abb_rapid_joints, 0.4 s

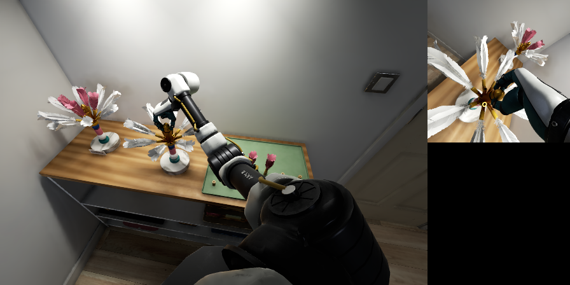R joints 42 23 79 45 -93 -36, 589 -331 1053, -1 0 -100, 78 62 0, 21, tips 15 30 124, 24 65 125, 6 66 125, -10 40 59, -21 40 53. Torso joints 448. Base. Head -46 46. Camera 50 -62 1552, 48 -50 -72, -72 -70 0
MoveAbsJ [42.4,23.4,78.9,44.8,-93.4,-35.9], vmax, fine, tool0;
g_MoveTo 20.7;
Set_thumb [15.5,29.5,123.8];
Set_index [23.9,64.7,125.1];
Set_middle [5.7,65.8,125.2];
Set_ring [-9.6,40.4,58.7];
Set_little [-20.8,40.4,53.4];
Set_torso [447.8];
Set_base [0.0,0.0,0.0];
Set_head [-45.7,45.9];

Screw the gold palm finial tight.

MoveAbsJ [35.6,12.5,89.6,5.6,-89.1,9.1], vmax, fine, tool0;
g_MoveTo 6.3;
Set_thumb [16.2,38.6,121.9];
Set_index [22.9,58.9,123.8];
Set_middle [5.6,59.4,122.9];
Set_ring [-10.5,42.1,56.4];
Set_little [-21.3,41.3,51.8];
Set_base [-0.1,0.2,0.0];
